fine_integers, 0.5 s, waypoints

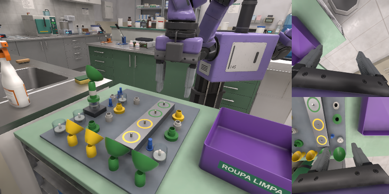R 473 -521 221, 0 0 -100, 58 82 0, 60. L 423 18 282, 0 0 -100, 0 100 0, 94. Base. Camera 810 -666 371, -88 19 -44, 20 98 4
47267,-52093,22131,-9500,-29896,-39,6000,42318,1774,28217,-3,31405,-6,9400,0,0,0

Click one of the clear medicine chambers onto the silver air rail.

50060,-54985,9172,-9529,-29948,44,6000,42319,1789,28228,-5,31409,-8,9400,4,0,-3
